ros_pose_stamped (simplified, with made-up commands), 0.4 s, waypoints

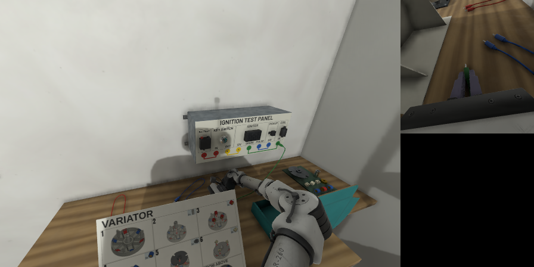R 722 -54 16, -29 76 -58, 94 35 0, 12. Base. Camera 262 -7 633, 91 -6 -41, -7 -100 0
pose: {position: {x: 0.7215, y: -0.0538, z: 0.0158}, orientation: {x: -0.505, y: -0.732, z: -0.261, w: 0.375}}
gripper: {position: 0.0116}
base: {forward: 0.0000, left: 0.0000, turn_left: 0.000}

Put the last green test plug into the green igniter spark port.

pose: {position: {x: 0.7226, y: -0.0538, z: 0.0170}, orientation: {x: -0.506, y: -0.733, z: -0.261, w: 0.373}}
gripper: {position: 0.0003}
base: {forward: 0.0000, left: 0.0002, turn_left: 0.000}
